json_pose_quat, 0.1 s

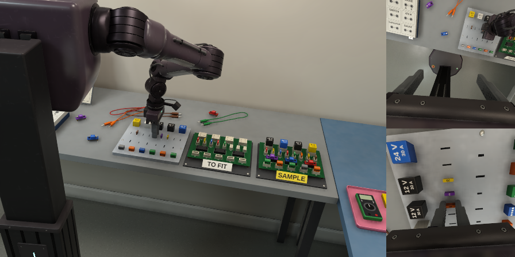R 437 -249 15, 0 0 -100, -99 13 0, 18. L 304 -53 415, 0 0 -100, 0 -100 0, 110. Base. Camera -820 -421 824, 85 1 -52, 5 -100 6
{"right": {"position": [0.437, -0.249, 0.015], "rotation": [0.002, 0.661, -0.751, 0.000], "gripper": 0.018}, "left": {"position": [0.304, -0.053, 0.415], "rotation": [0.001, -1.000, 0.000, 0.001], "gripper": 0.110}, "base": [0.000, 0.000, 0.000]}

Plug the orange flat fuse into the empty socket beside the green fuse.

{"right": {"position": [0.437, -0.249, 0.019], "rotation": [0.002, 0.661, -0.751, 0.001], "gripper": 0.000}, "left": {"position": [0.304, -0.052, 0.415]}}
